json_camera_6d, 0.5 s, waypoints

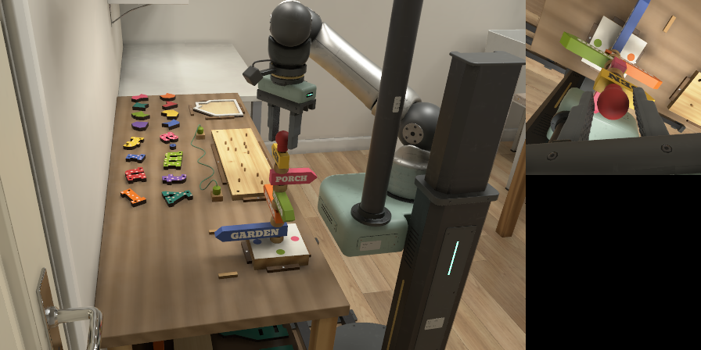R 40 -73 979, -4 88 47, -72 -36 60, 40. Base. Camera 679, 4 -88 -48
{"arm": {"position": [0.040, -0.073, 0.979], "rotation": [-0.693, 0.316, -0.648, -0.720, -0.356, 0.596], "gripper": 0.040}, "base": [0.000, 0.000, 0.000]}

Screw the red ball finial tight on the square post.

{"arm": {"position": [0.041, -0.074, 0.979], "rotation": [-0.666, 0.329, -0.670, -0.745, -0.344, 0.572], "gripper": 0.028}, "base": [0.000, 0.000, 0.000]}
